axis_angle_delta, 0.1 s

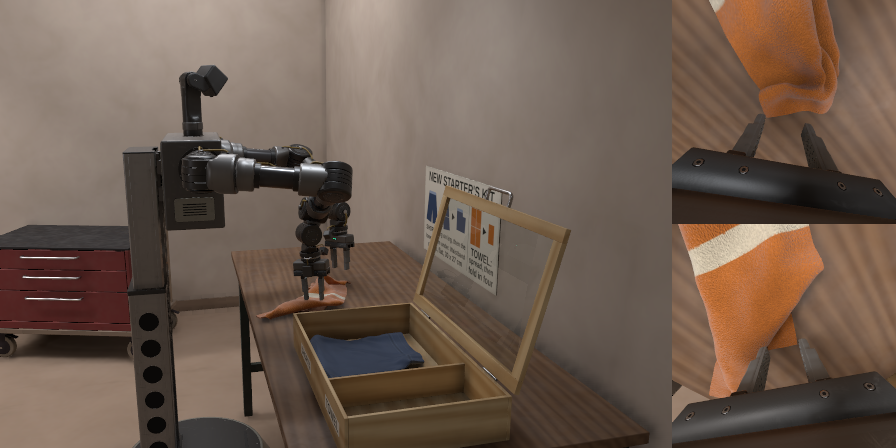R 409 -152 58, 6 -6 -100, 88 -47 8, 41. L 564 134 70, 3 -8 -100, -56 82 -8, 51. Base. Camera 77 -2017 717, 21 95 -22, 98 -21 -1

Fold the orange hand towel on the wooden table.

right position: 0.0 0.0 -0.3; rotation: 0.06 0.14 0.99 9.6
left position: 0.1 -0.4 -0.6; rotation: 0.17 0.07 0.98 5.6
base: 0.0 0.0 0.0
